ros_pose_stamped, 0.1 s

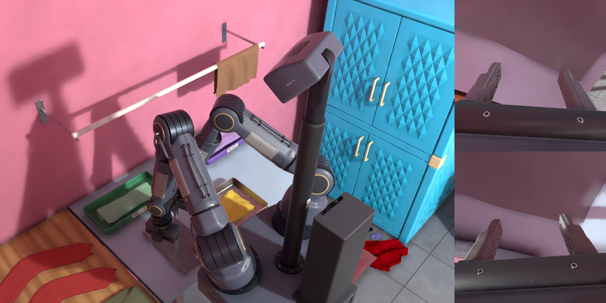R 419 41 67, 1 0 -100, 94 35 1, 71. L 369 176 67, -1 0 -100, -94 -35 1, 71. Base. Camera -486 721 1351, 54 -53 -65, -69 -72 2
right_pose: {position: {x: 0.4189, y: 0.0410, z: 0.0668}, orientation: {x: 0.571, y: 0.821, z: 0.004, w: 0.002}}
right_gripper: {position: 0.0713}
left_pose: {position: {x: 0.3687, y: 0.1763, z: 0.0665}, orientation: {x: 0.821, y: -0.572, z: -0.005, w: 0.002}}
left_gripper: {position: 0.0710}
base: {forward: 0.0000, left: 0.0000, turn_left: 0.000}

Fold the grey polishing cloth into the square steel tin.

right_pose: {position: {x: 0.4076, y: 0.0399, z: 0.0616}, orientation: {x: 0.627, y: 0.779, z: -0.001, w: 0.000}}
left_pose: {position: {x: 0.3778, y: 0.1714, z: 0.0607}, orientation: {x: 0.778, y: -0.628, z: 0.000, w: 0.001}}
